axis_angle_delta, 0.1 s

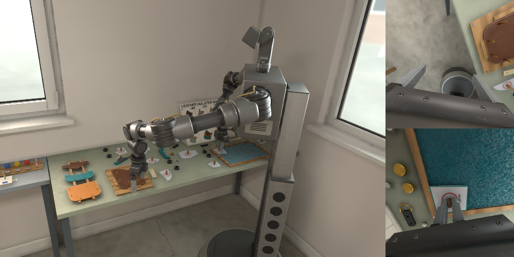R 224 -400 33, 0 0 -100, -67 74 0, 12. L 577 259 132, 0 0 -100, 0 -100 0, 110. Base. Camera 157 1405 970, 13 -90 -41, -98 -17 5

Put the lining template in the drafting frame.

right position: 0.1 0.0 -0.1; gripper: 0.0
left position: 0.0 0.0 0.0
base: 0.0 0.0 0.0
